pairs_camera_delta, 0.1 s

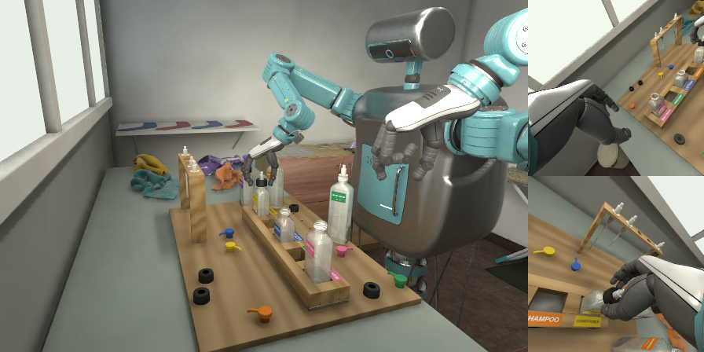R -9 15 994, -2 96 28, -99 -5 9, 43, tips 15 19 124, 24 76 126, 6 77 125. L 210 -6 514, -3 88 47, 100 1 3, 25, tips 15 -19 124, 15 -74 125, 7 -44 74. Base. Camera 447, 2 -96 -28

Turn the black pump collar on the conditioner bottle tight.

R: position x=+0 y=+0 z=+1 rotation rx=+0.5 ry=-25.9 rz=-7.6 grip=-1 thumb thumb_x=+0 thumb_y=+0 thumb_z=+0 index index_x=-1 index_y=-2 index_z=+0 middle middle_x=+0 middle_y=-1 middle_z=-1 | L: position x=+0 y=+0 z=+0 rotation rx=-0.1 ry=+0.0 rz=-0.1 grip=-1 thumb thumb_x=+0 thumb_y=+0 thumb_z=+0 index index_x=+0 index_y=+0 index_z=+0 middle middle_x=+0 middle_y=+0 middle_z=-1 | base forward=+0 left=+0 turn_left=+0.0
